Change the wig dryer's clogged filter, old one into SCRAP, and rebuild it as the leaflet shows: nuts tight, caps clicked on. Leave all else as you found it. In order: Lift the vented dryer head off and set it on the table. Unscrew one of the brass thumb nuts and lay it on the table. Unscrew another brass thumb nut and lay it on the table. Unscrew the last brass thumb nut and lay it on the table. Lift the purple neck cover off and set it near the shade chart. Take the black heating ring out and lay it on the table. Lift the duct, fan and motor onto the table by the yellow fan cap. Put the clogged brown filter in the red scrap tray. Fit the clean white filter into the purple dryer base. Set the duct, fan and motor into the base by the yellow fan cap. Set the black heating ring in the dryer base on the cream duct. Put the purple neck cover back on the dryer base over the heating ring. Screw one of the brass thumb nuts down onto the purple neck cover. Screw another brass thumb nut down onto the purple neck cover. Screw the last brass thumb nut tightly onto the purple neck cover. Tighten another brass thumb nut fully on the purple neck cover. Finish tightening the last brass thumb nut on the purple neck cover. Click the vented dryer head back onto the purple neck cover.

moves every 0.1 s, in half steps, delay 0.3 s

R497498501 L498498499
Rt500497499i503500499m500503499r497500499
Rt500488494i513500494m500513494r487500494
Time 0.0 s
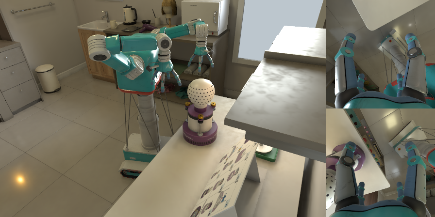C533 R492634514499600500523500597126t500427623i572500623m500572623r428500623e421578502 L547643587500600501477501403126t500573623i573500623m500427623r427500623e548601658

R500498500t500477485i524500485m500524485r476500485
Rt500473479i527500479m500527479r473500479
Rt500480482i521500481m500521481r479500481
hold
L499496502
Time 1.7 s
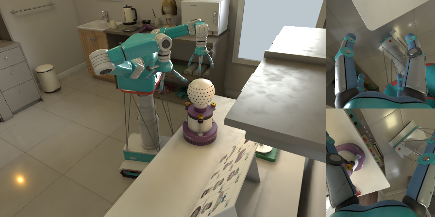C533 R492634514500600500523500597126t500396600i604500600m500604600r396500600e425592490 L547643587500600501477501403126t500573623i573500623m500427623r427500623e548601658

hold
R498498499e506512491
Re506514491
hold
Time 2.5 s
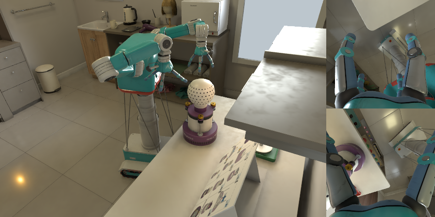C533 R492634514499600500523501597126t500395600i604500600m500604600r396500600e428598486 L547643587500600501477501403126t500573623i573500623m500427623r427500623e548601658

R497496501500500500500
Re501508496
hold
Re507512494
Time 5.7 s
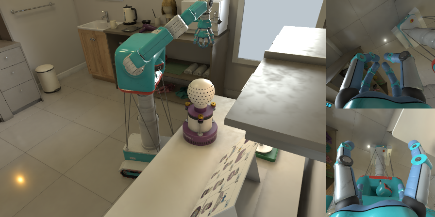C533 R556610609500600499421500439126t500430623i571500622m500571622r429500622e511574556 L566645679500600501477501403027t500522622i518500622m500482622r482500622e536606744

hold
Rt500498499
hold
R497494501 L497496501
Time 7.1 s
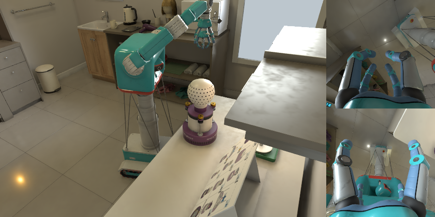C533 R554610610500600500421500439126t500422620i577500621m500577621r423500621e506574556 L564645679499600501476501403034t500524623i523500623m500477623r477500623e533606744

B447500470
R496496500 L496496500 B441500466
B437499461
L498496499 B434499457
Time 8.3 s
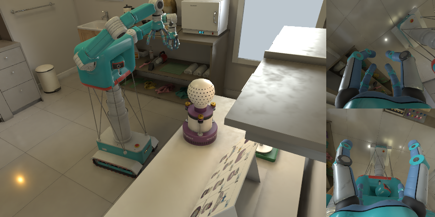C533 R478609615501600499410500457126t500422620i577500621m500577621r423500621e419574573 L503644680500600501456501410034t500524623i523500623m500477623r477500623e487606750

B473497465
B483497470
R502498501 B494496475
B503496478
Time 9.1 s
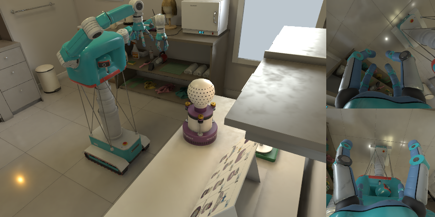C533 R456609612501600499405500469126t500422620i577500621m500577621r423500621e394574576 L489644674500600501445501417034t500524623i523500623m500477623r477500623e486606741

B539492458
B543490451
B545489446
R498498499 B547487446
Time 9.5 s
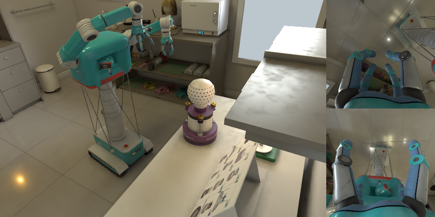C533 R457609591501600499401500485126t500422620i577500621m500577621r423500621e391574564 L500644646500600501432501427034t500524623i523500623m500477623r477500623e510606712

B546485448
B544484452
B542482459
B538480468
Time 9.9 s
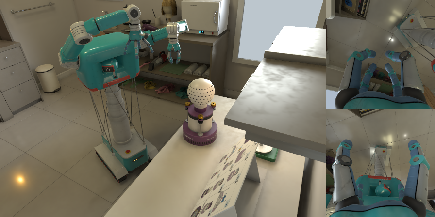C533 R455609560500600499400500507126t500422620i577500621m500577621r423500621e384574549 L509644605500600501417501444034t500524623i523500623m500477623r477500623e534606667

B533479476
B526478487
B517476501
R499494508500500500500 L499496508 B509475514
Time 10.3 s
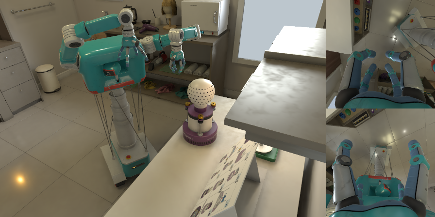C533 R449610536500600499403500526126t500422620i577500621m500577621r423500621e378574539 L510645571500600501408501460034t500524623i523500623m500477623r477500623e545606629

hold
hold
hold
hold
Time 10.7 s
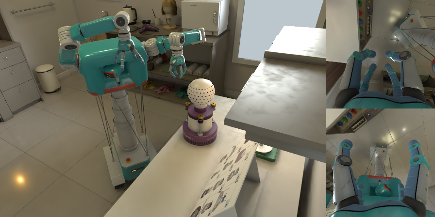C533 R449609530500600500404500528126t500422620i577500621m500577621r423500621e380574536 L511644563501600501408501462034t500524623i523500623m500477623r477500623e547606626

hold
hold
R499498502
hold
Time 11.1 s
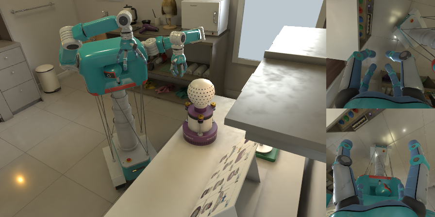C533 R450609531500600499404500527126t500422620i577500621m500577621r423500621e380574536 L512645564501600501408501461034t500524623i523500623m500477623r477500623e547606626

hold
B501500500
B505500504
B515500509
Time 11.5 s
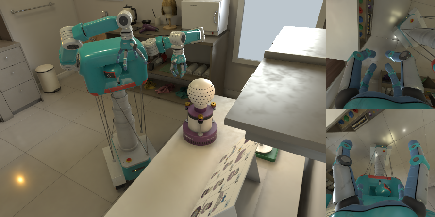C533 R450609531500600499404500527126t500422620i577500621m500577621r423500621e380574536 L512645564501600501408501461034t500524623i523500623m500477623r477500623e547606626

B527500518
B537502532
B544503544
R502496505 L502498505 B552505547
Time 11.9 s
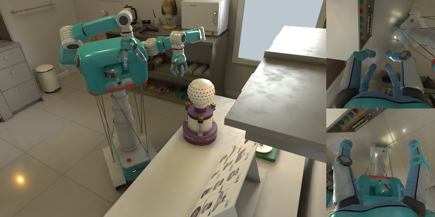C533 R451609528500600499404500527126t500422620i577500621m500577621r423500621e382574530 L513644561501600500408501461034t500524623i523500623m500477623r477500623e549606620

B558507545
B564508546
L502498501 B568509543
B568510536
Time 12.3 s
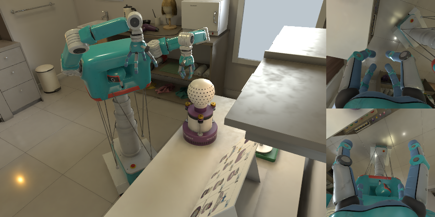C533 R469609515500600499401500517126t500422620i577500621m500577621r423500621e403574508 L527644554501600501413501451034t500524623i523500623m500477623r477500623e556606619

B568510527
B564511521
R500498500 B560511517
L498496499 B554512513
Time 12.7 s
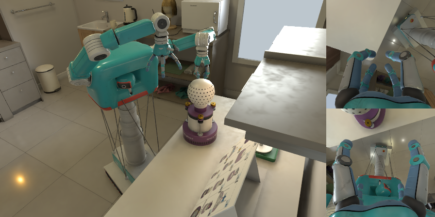C533 R499609500500600499400500499126t500422620i577500621m500577621r423500621e434574482 L549644549500600501422501437034t500524623i523500623m500477623r477500623e567606617

R497496501 B545512508
B536513502
B527514495
B516514489
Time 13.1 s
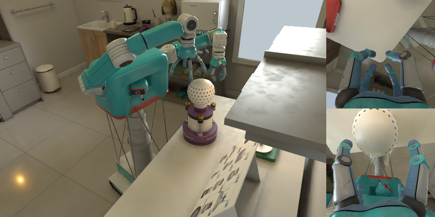C533 R524610488500600500401500488126t500422620i577500621m500577621r423500621e459574464 L568645542500600501430501429034t500524623i523500623m500477623r477500623e577606613

hold
R494496504 L494496504
hold
hold
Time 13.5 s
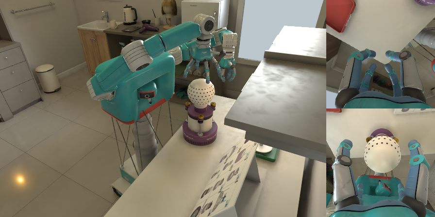C533 R534609483500600500401500485126t500422620i577500621m500577621r423500621e466574458 L577645539500600501432501426034t500524623i523500623m500477623r477500623e583606608

hold
hold
hold
hold
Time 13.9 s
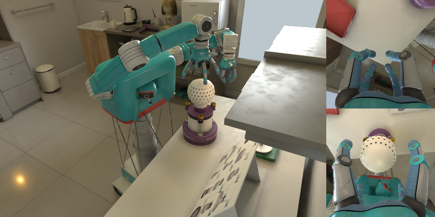C533 R532609481500600499401500487126t500422620i577500621m500577621r423500621e465574458 L576645536500600501430501428034t500524623i523500623m500477623r477500623e584606606

hold
hold
R504518506500498500500 B500500500
R510542508500496500500
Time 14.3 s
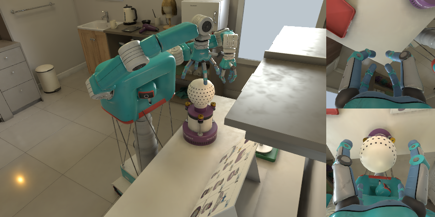C533 R532609481500600499401500487126t500422620i577500621m500577621r423500621e465574458 L576645536500600501430501428034t500524623i523500623m500477623r477500623e584606606

R510564506
R503568503
R497562503
R500554500
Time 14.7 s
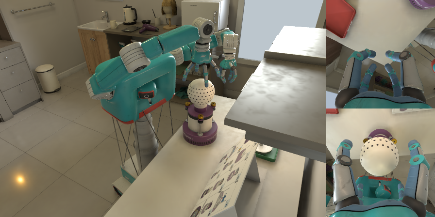C533 R534616482500600500401500486126t500422620i577500621m500577621r423500621e467577456 L576645536500600501430501428034t500524623i523500623m500477623r477500623e584606606

R500540500
R499526502
hold
R499502502
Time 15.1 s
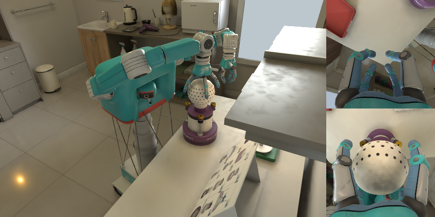C533 R533630482500600500401500486126t500422620i577500621m500577621r423500621e467582452 L576645536500600501430501428034t500524623i523500623m500477623r477500623e583606607

hold
hold
R497496501t500506503i496500502m500496502r504500502
R494494504t500507503i495500502m500495502r505500502
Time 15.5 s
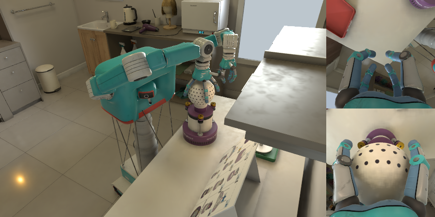C533 R533632482500600500401500485126t500422620i577500621m500577621r423500621e467582452 L576645536500600501430501428034t500524623i523500623m500477623r477500623e583606607

R493492506i495500502m500495502r505500502
Ri496500501m500496501r504500501
Ri493500501m500493501r507500501
Rt500501500
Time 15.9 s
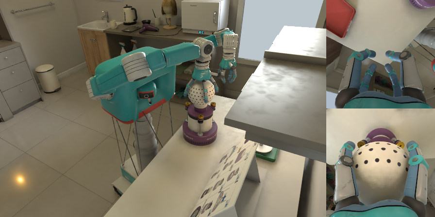C533 R533632483500600500401500485126t500428623i573500622m500573622r427500622e467582452 L576645536500600501430501428034t500524623i523500623m500477623r477500623e583606607

Rt500503500i495500500m500495500r505500500
Rt500505500i496500500m500496500r504500500
Ri501500500m500496500r499500500
Rt500504500i501500500m500496500r499500500
Rt500507502i487500502m500488502r514500502
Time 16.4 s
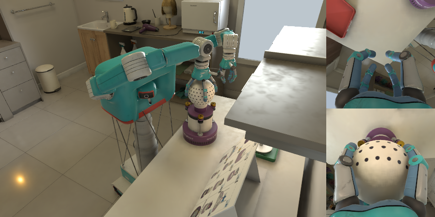C533 R533632483500600500401500485121t500431623i566500623m500565623r434500623e467582452 L576645536500600501430501428034t500524623i523500623m500477623r477500623e583606607

Rt500525503i459500500m500462500r541500500
Rt500543498i438500488m500439487r562500488
Rt500548495i433500483m500433481r567500483
hold
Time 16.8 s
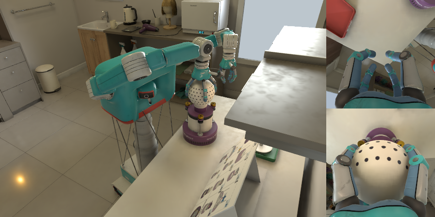C533 R533632483500600500401500485115t500434623i565500623m500563623r436500623e467582452 L576645536500600501430501428034t500524623i523500623m500477623r477500623e583606607

hold
hold
R497492501
R497488501
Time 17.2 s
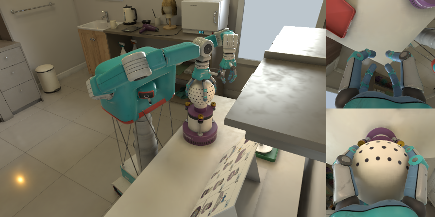C533 R533632483500600500401500486112t500436624i563500623m500562623r438500624e467582452 L576645536500600501430501428034t500524623i523500623m500477623r477500623e583606607

R497484501
R497480501
R497476501
R497474501
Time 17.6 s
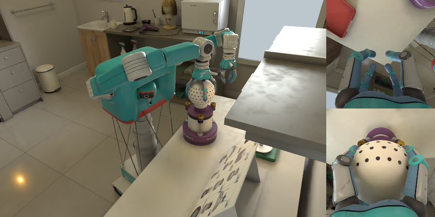C533 R533632483500600500401500486112t500436624i563500623m500562624r438500624e467582452 L576645536500600501430501428034t500524623i523500623m500477623r477500623e583606607

R497476501
R497488501
R499494502
hold
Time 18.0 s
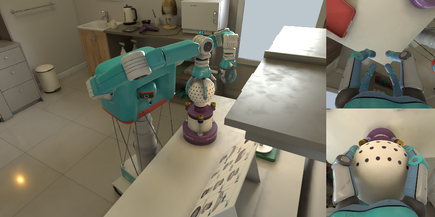C533 R532628483500600500401500486112t500436624i563500623m500562623r438500624e467580453 L575644536500600501430501428034t500524623i523500623m500477623r477500623e583606607

hold
hold
hold
hold
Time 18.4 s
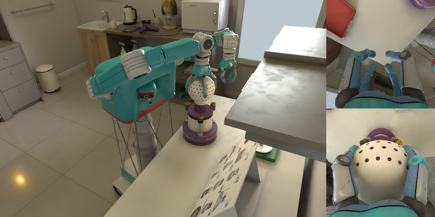C533 R533627483500600500401500486112t500436624i563500623m500562623r438500624e467580453 L576645536500600501430501428034t500524623i523500623m500477623r477500623e583606607

R497498501
hold
hold
R497496501
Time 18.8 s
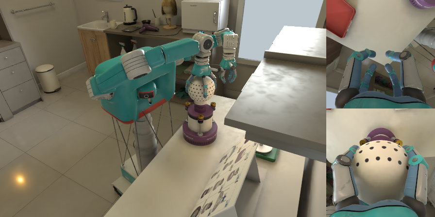C533 R533627483500600500401500485112t500436624i563500623m500562623r438500624e467580453 L576645536500600501430501428034t500524623i523500623m500477623r477500623e583606607

hold
hold
R495476496
R488460487 L496496499500502500500
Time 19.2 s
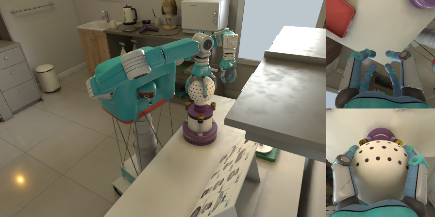C533 R532627483500600500401500485112t500436624i563500623m500562623r438500624e467580453 L576645536500600501430501428034t500524623i523500623m500477623r477500623e583606607

R474470468 L481494488500514500500
R460490448 L463492474500532500500
R447506423 L443490458500550500500
R437516408e428504433 L427488445500564500500
